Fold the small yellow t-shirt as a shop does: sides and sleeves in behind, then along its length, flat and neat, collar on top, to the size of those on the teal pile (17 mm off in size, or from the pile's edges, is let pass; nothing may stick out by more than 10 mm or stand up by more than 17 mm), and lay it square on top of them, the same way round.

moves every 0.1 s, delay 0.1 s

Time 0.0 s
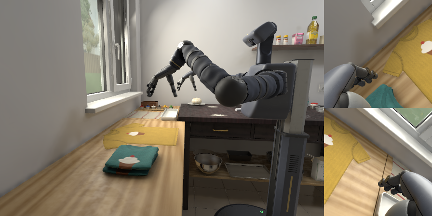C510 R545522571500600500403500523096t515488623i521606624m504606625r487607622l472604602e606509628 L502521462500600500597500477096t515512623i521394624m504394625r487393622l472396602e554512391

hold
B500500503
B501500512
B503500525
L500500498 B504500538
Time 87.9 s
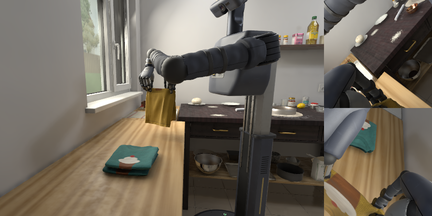C510 R480520521509598519458521411001t515535625i522550626m508551626r488547622l472549609e521480599 L514520506509598518458520412003t515465625i521447626m504447626r487452623l472451609e519495400

B504500571
B504500566
B503500558
B503500548
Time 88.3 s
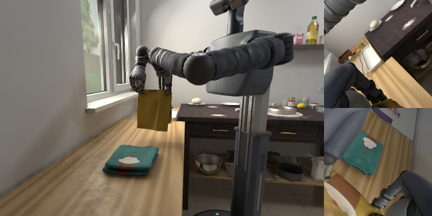C510 R473520495505598520478521405001t515535625i521550626m508551626r488547622l472549609e498480580 L509520487505598520478521405003t514465625i521448626m504447626r487452623l472451609e535495385

B502500537
B501500525
R500499502 B501500512
R500499503 L501500502 B507500502
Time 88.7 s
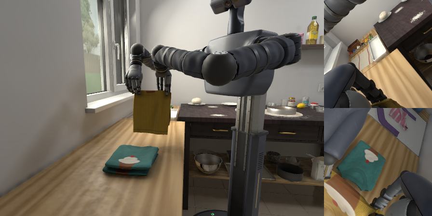C510 R471520482503598521487521403001t515535625i521551626m508551626r488547622l472549609e489480571 L508520477503598520487521403003t514465625i521448626m504447626r487452623l472451609e542495380

B519500499
B531500499
B534500500
B526500500
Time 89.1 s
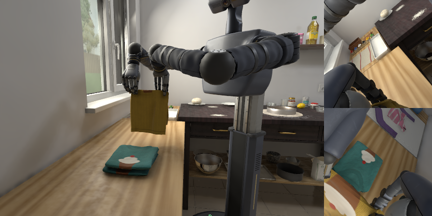C510 R464520478502598520487520403001t515535625i521551626m508551626r488547622l472549609e480480566 L501520474503598520487520403003t514465625i521448626m504447626r487452623l472451609e533495375

hold
hold
Lm501514493
hold
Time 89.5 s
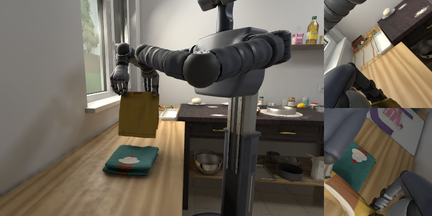C510 R458521474504598521487521403001t515535625i521551626m508551626r488547622l472549609e478479565 L495521470504598521487521403003t514465625i521448626m504447626r487452623l472451609e530495373

hold
L493502495
hold
hold
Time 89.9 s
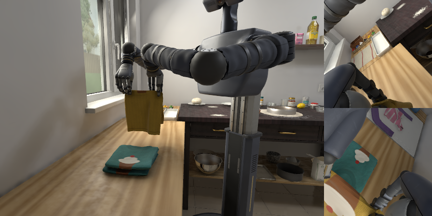C510 R459520475503598521487521403001t515535625i521551626m508551626r488547622l472549609e478480565 L496520470503598520487521403003t515465625i521448626m507447627r487451623l472451609e530495373

L505498503500500501500
hold
L501500500500500500500
L497501498
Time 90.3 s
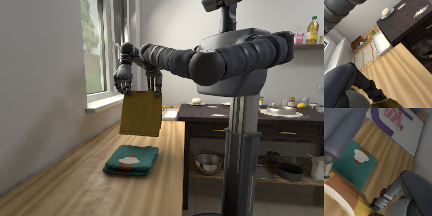C510 R460520476503598520487521403001t515535625i521551626m508551626r488547622l472549609e478480565 L497520471503598520487520403003t515465625i521448626m507447627r487451623l472451609e530495373

hold
hold
hold
hold
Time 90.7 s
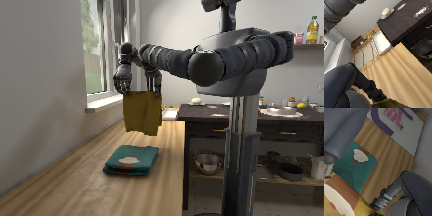C510 R459520475503598521487521403001t515535625i521551626m508551626r488547622l472549609e478480565 L496520471503598520487521403003t515465625i521448626m507447627r487451623l472451609e530495373

hold
hold
hold
hold
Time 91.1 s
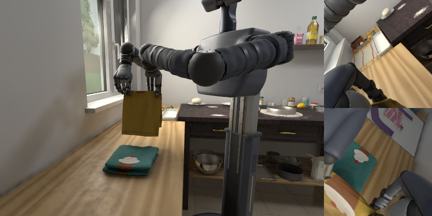C510 R459520475503598521487521403001t515535625i521551626m508551626r488547622l472549609e478480565 L496520471503598520487521403003t515465625i521448626m507447627r487451623l472451609e530495373

hold
hold
hold
hold
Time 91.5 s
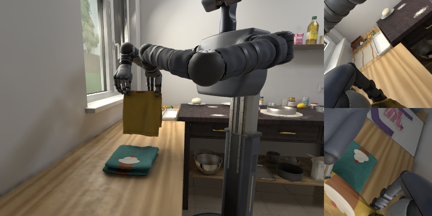C510 R459520475503598521487521403001t515535625i521551626m508551626r488547622l472549609e478480565 L496520471503598520487521403003t515465625i521448626m507447627r487451623l472451609e530495373

hold
hold
hold
hold
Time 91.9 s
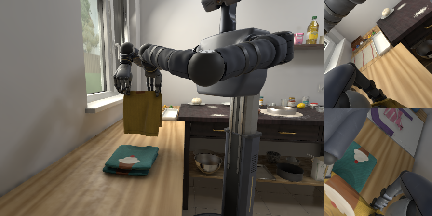C510 R459520475503598521487521403001t515535625i521551626m508551626r488547622l472549609e478480565 L496520471503598520487521403003t515465625i521448626m507447627r487451623l472451609e530495373

hold
hold
hold
hold
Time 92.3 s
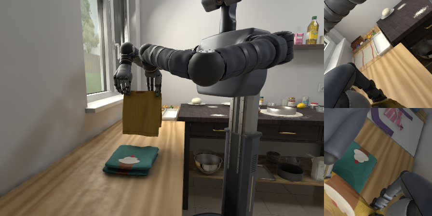C510 R459520475503598521487521403001t515535625i521551626m508551626r488547622l472549609e478480565 L496520471503598520487521403003t515465625i521448626m507447627r487451623l472451609e530495373

hold
hold
hold
hold
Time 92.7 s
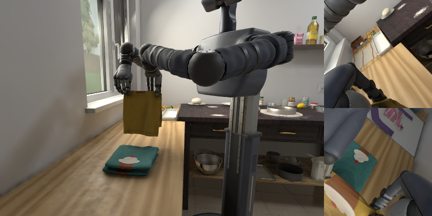C510 R459520475503598521487521403001t515535625i521551626m508551626r488547622l472549609e478480565 L496520471503598520487521403003t515465625i521448626m507447627r487451623l472451609e530495373

hold
hold
hold
hold
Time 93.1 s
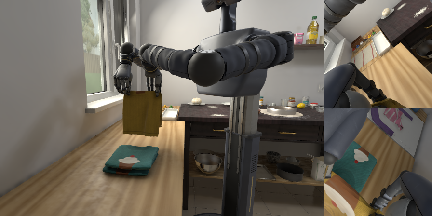C510 R459520475503598521487521403001t515535625i521551626m508551626r488547622l472549609e478480565 L496520471503598520487521403003t515465625i521448626m507447627r487451623l472451609e530495373

hold
hold
hold
hold
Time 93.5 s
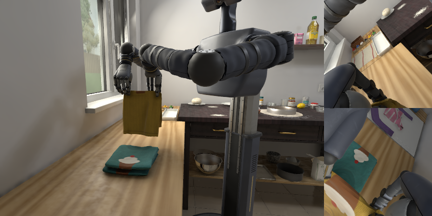C510 R459520475503598521487521403001t515535625i521551626m508551626r488547622l472549609e478480565 L496520471503598520487521403003t515465625i521448626m507447627r487451623l472451609e530495373

hold
R500500499 L501500499
R500501498501500500500 L501500498
R500502497 L500501497501500500500
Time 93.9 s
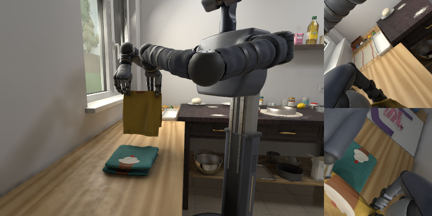C510 R459520475503598521487521403001t515535625i521551626m509552626r488547622l472549609e478480564 L496520470503598520487521403003t515465625i521448626m507447627r487451623l472451609e531495373

R500502496502500500500 L500502496502500500500
R500503495 L500503495502500499500
R499504493503500499500 L499503494503500499500
R499506492504500499500 L499504492503499500500
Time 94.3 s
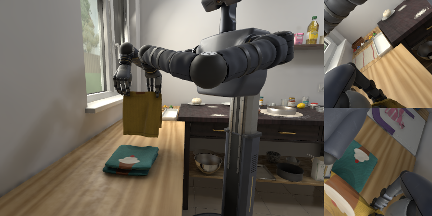C510 R459521473503597523487523404001t515535625i521551626m508551626r488547622l472549609e475480561 L496521469504597523487523404003t515465625i521448626m507446627r487451623l472451609e532498371

R499506490504499500500 L499505490504499500500
R499507490504499500500 L499506490504500500500
R499507489504500500500 L499506489504500499500
R499507489505500500500 L499506490504500499500
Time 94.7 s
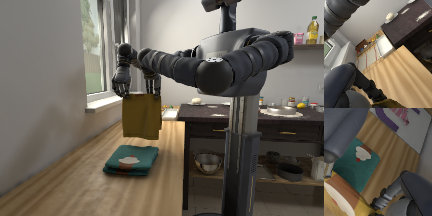C510 R459524469504596529488529405001t515535625i521551626m508551626r488547622l472549609e471482555 L496524465504596529488529405003t515465625i521448626m507446627r487451623l472451609e536502368

R499506490504500499500 L499505491504500500500
R499506492503500499500 L500505492504500500500
R499505494503500500500 L500504493503500499500
R500503494503500500500 L500503495502500499500
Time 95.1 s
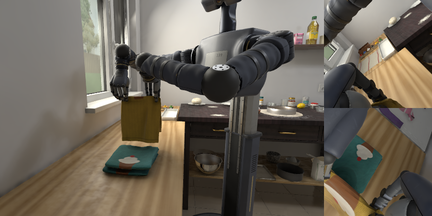C510 R458527466505594535488535407001t515535625i521551626m508551626r488547622l472549609e468483549 L495526461505594534488535407003t515465625i521448626m507446627r487451623l472451609e539506366

R500502495502500500500 L499502496502500500500
R499502497 L500501497
hold
L501500500
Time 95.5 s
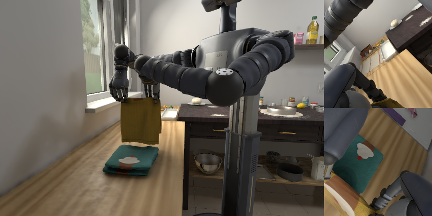C510 R458528464505593537488537408001t515535625i521550626m508551626r488547622l472549609e467483547 L495527460505593537488537408003t515465625i521448626m507446627r487451623l472451609e540508366

R501500500
hold
hold
R500500500501500500500
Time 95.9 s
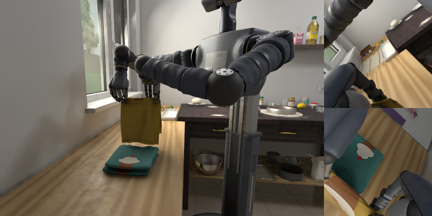C510 R458528464505593537488537408001t515535625i521550626m508551626r488547622l472549609e467483547 L495527460505593536488537408003t515465625i521448626m507446627r487451623l472451609e540508366

hold
hold
hold
hold
